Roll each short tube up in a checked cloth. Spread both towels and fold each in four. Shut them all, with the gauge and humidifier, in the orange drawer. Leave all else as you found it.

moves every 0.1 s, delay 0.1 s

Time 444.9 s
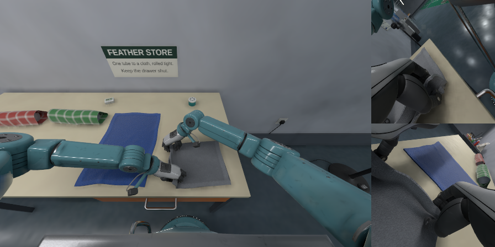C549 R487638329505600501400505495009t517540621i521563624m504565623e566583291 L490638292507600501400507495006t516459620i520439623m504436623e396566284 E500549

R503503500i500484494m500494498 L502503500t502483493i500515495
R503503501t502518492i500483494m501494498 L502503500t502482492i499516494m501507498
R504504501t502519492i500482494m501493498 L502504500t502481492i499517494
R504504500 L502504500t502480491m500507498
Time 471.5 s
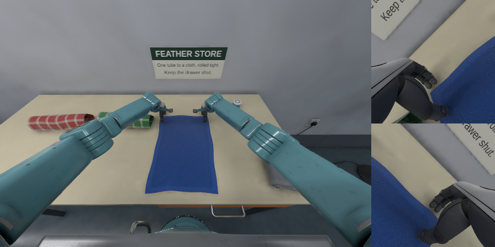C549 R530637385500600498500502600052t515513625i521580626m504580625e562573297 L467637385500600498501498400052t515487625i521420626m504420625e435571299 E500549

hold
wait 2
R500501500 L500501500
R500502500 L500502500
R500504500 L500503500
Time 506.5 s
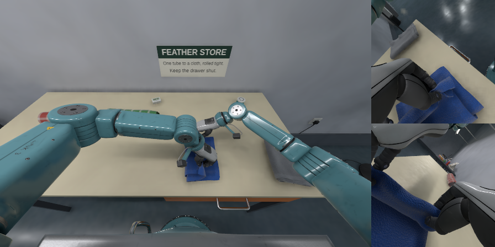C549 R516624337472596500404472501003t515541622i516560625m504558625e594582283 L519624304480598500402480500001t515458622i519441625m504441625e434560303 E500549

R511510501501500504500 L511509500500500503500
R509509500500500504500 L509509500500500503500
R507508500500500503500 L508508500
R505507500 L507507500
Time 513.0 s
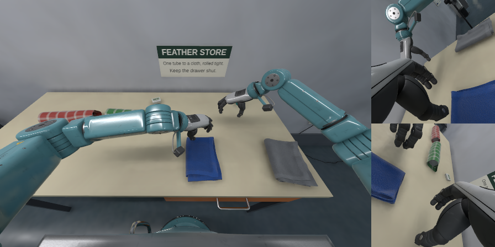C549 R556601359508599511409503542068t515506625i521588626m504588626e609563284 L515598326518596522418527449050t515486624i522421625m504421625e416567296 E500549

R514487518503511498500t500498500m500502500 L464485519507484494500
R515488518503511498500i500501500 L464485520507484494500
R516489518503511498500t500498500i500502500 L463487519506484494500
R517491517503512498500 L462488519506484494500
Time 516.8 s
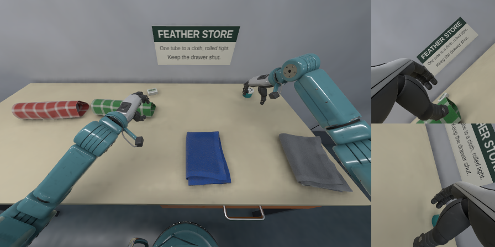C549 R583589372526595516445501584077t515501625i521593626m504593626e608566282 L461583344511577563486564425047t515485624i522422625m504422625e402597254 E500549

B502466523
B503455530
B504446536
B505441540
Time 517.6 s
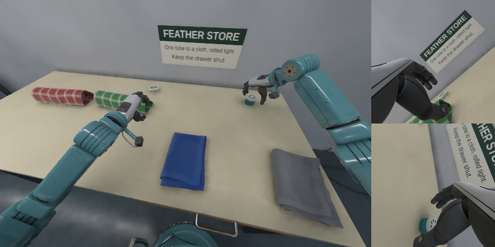C549 R583589372526595516445501584077t515501625i521593626m504593626e607566282 L460583344511577563486564425047t515485624i522422625m504422625e402597254 E500549

B503466524
B501479515
B500492505
hold
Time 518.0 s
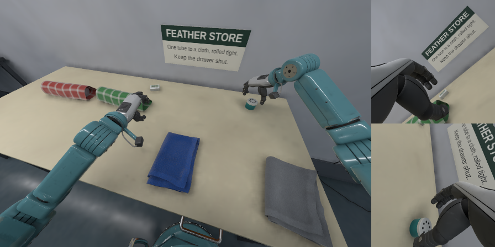C549 R583590372526595516445501584077t515501625i521593626m504593626e607566282 L460583344511577563486564424047t515485624i522422625m504422625e401597253 E500549

hold
hold
hold
hold
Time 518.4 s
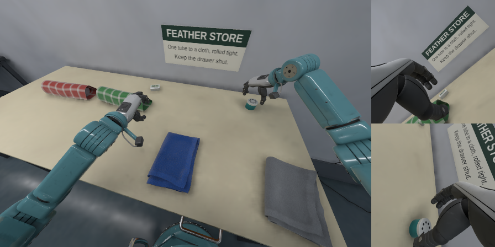C549 R583589372526595516445501584077t515501625i521593626m504593626e608566282 L461583344511577563486564425047t515485624i522422625m504422625e402597254 E500549

hold
R503504505
R506508510
R508512514
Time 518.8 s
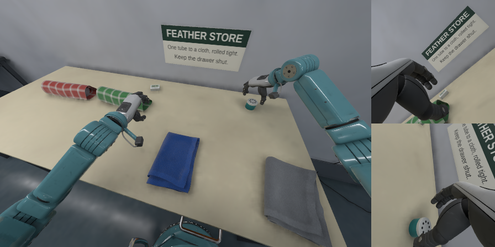C549 R584590373526595516445500584077t515501625i521593626m504593626e607566282 L461583344511577563486564425047t515485624i522422625m504422625e402597254 E500549

R509515516501501500500
R509516514
R508515510
R507514507
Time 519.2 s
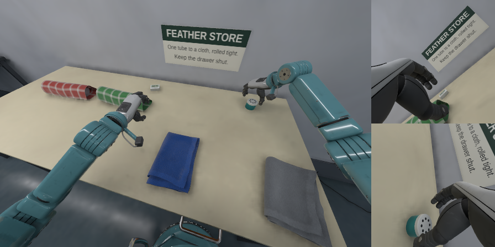C549 R587597379526595517446500584077t515501625i521593626m504593626e604566284 L460583344511577563486564424047t515485624i522422625m504422625e402597254 E500549

R506514505
R504514504
R504514503
R504514502
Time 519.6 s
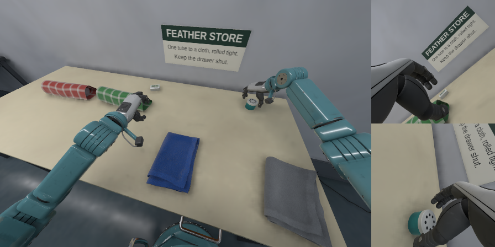C549 R590602381526595517446500584077t515501625i521593626m504593626e602567285 L461583344511577563486564425047t515485624i522422625m504422625e402597254 E500549

R503513501
R502511501
R502509501
R501507500
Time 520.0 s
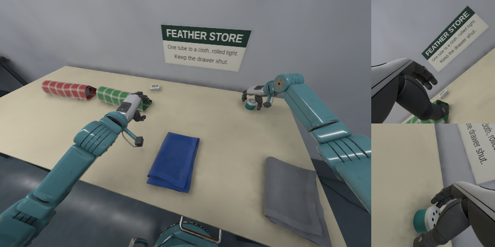C549 R591608382526595517446500584077t515501625i521593626m504593626e602569285 L461583344511577563486564424047t515485624i522422625m504422625e402597254 E500549

R501505500
hold
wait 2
Rt500503500i500496500m500495500
Rt500509500i500490500m500489500
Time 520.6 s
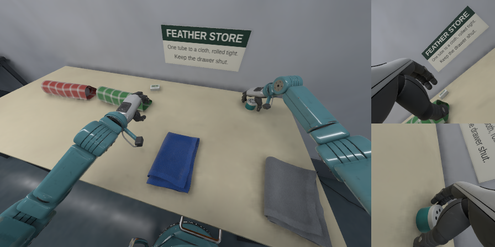C549 R591609382526595517446500584077t515501625i521593626m504593626e601570284 L461583344511577563486564425047t515485624i522422625m504422625e402597254 E500549

Rt500510500i500489500m500488500
Rt500509500i500490500m500488500
Rt500509500i500489500m500488500
Rt500509500i500489500m500493500
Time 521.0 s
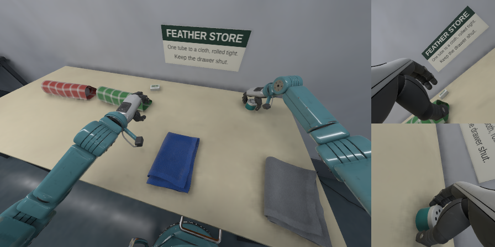C549 R591609382526595517446500584055t515510625i521581626m504580626e601570284 L461583344511577563486564425047t515485624i522422625m504422625e402597254 E500549

Rt500499500i500494500m500499500
Rt500500499i500498499m501497499
Rt500507499i499496499m501495499
Rt501515498i499493498m500494498
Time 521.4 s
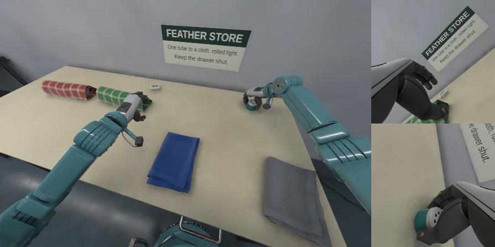C549 R591609382526595517446500584047t515512625i522573626m504576626e601570284 L461583344511577563486564425047t515485624i522422625m504422625e402597254 E500549

Rt501517498i499492498m500494498
Rt501518497i500490498m500492498
hold
hold
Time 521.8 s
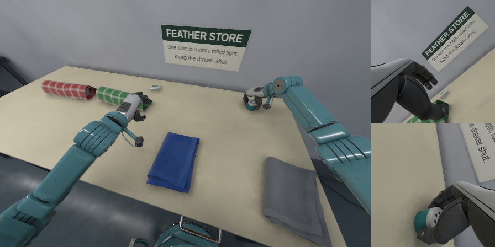C549 R591609382526595517446500584044t516514624i521572625m504574625e601570284 L461583344511577563486564424047t515485624i522422625m504422625e402597254 E500549

R499498500
R499495500
R499491499
R500488499500501500500
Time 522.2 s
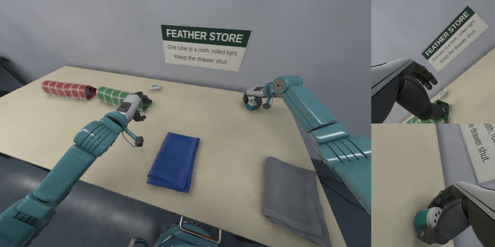C549 R591609382526595517446500584044t516514624i521572625m504575626e601570284 L461583344511577563486564424047t515485624i522422625m504422625e402597254 E500549

R499487498
R498485497
R496483494
R493480490
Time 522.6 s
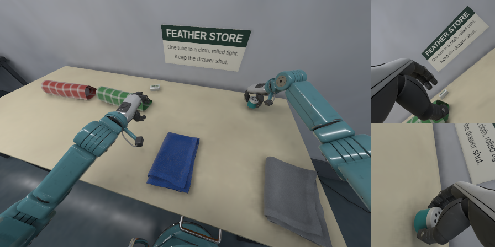C549 R590603381526595517447500585044t516514624i521572625m504575626e603568284 L461583344511577563486564424047t515485624i522422625m504422625e402597254 E500549

R489479484
R486478479
R483480476
R482483475
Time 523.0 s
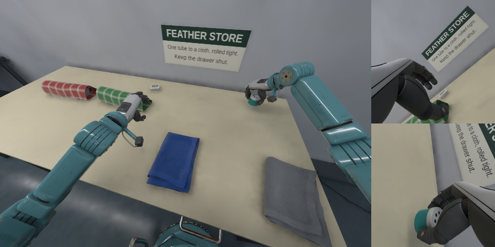C549 R586594375526595517447500585044t516514624i521572625m504575626e607568282 L461583344511577563486564425047t515485624i522422625m504422625e402597254 E500549

R482488474
R482493474t500516498m500491498
R481497473
R480497473
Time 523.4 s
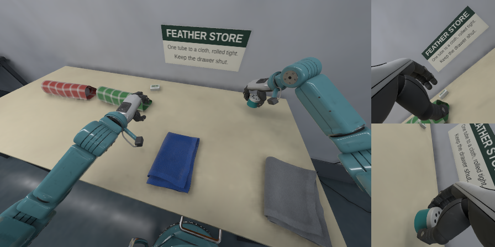C549 R578589364526595517447500585044t516514624i521571625m504574626e610569277 L461583344511577563486564425047t515485624i522422625m504422625e402597254 E500549

R480498474
R482499476
R487500482
R491500487
